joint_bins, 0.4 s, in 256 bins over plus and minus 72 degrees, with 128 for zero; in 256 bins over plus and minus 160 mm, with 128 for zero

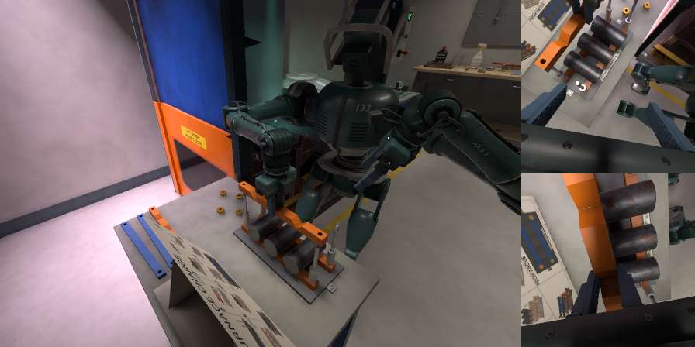R joints 92 15 -86 82 91 -95 167, 486 -18 928, -1 0 -100, -99 16 1, 25. L joints 70 56 -37 125 108 -97 -9, 358 163 1049, 9 -48 -87, -98 -20 0, 110. Torso joints 324. Base. Camera 918 284 1369, -66 -54 -52, -63 78 -2

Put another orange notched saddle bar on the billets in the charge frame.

118 128 121 129 120 138 128 0 128 128 128 128 128 128 128 255 128 128 128 128
